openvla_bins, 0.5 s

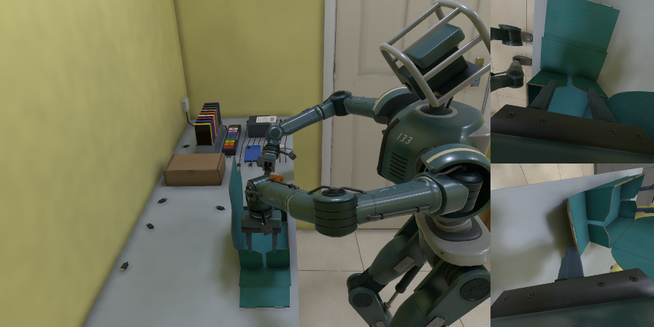R 73 90 1524, -18 96 -21, -8 -23 -97, 0. L 50 248 1202, 5 87 49, -100 1 9, 60. Base. Camera 874, -7 -88 -48

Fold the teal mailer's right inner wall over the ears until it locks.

122 122 75 92 117 94 0 128 128 128 128 128 128 140 128 128 128
